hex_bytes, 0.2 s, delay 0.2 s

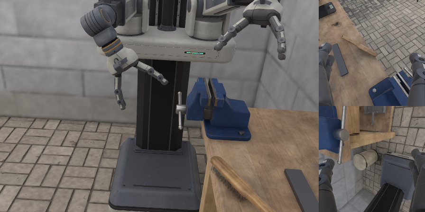R -29 413 848, 55 83 -6, -83 55 -8, 126, tips 0 -75 146, 12 74 147, -12 74 147. L 223 212 703, -37 60 -71, -83 13 54, 126, tips 0 75 145, 12 -74 147, -12 -74 147. Camera 1372, 3 47 88, 100 -6 0

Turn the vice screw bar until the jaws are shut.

7FE7EF81D7F87E582C000800800800800800800800800800800800800800800800000800800800800800800800800800
